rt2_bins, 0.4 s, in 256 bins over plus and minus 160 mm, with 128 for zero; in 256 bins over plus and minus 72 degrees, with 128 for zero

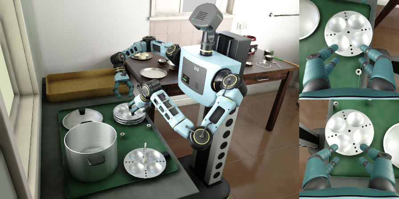R 390 -252 102, 4 58 -81, 100 -7 0, 50, tips 19 -33 131, 19 33 131, -19 33 131, -19 -33 131. L 389 -75 106, 4 -57 -82, -100 -7 0, 50, tips 19 33 131, 19 -33 131, -19 -33 131, -19 33 131. Base. Camera 847 902 767, -41 -77 -49, -89 45 4

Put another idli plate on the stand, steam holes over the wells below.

0 128 129 127 128 128 128 141 128 128 128 128 128 128 128 128 128 128 128 128 128 129 128 128 128 128 140 128 128 128 128 128 128 128 128 128 128 128 128 128 128 128
